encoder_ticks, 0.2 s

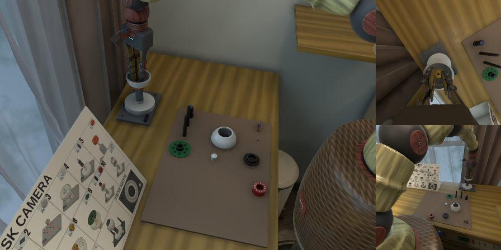R joints 31 52 18 52 0 58 98, 699 -399 147, 2 -2 -100, -79 62 -2, 18. Torso joints 271. Camera 542 537 829, -2 -72 -69, -100 -4 6
2397,2637,2250,2635,2044,2704,3158,18,271

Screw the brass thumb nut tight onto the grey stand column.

2400,2634,2250,2637,2050,2704,3122,8,270
